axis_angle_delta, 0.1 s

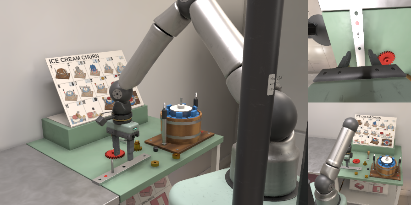R 494 170 57, 0 0 -100, 91 41 0, 54. Base. Camera -409 505 512, 86 -43 -27, -45 -89 -1

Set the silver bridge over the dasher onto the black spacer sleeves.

position: 0.0 0.0 -1.2; rotation: 0.10 -0.99 0.05 0.3
